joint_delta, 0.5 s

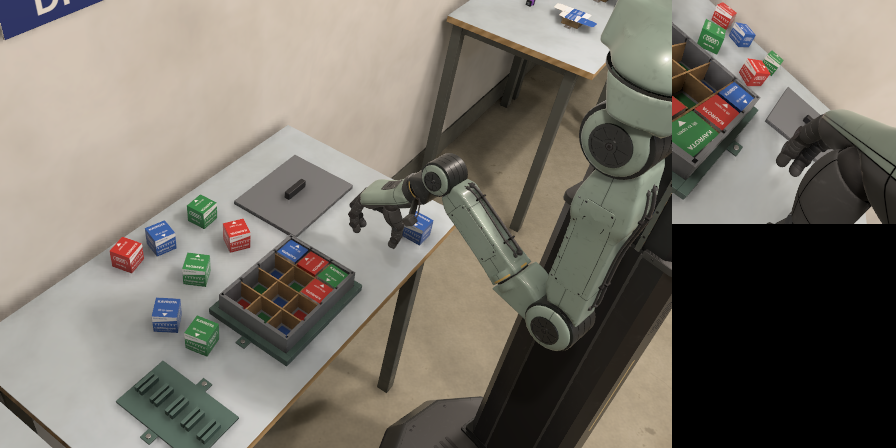R joints 86 -9 127 4 -82 -12, 140 -408 104, -6 -1 -100, 27 -96 -1, 68, tips 19 12 149, 31 100 150, 8 99 150, -14 48 79. Torso joints 699. Base. Camera 987 362 1189, -50 -53 -69, -78 62 9

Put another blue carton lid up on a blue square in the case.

R692518468587502314501t500500500i500500500m500500500r500500500
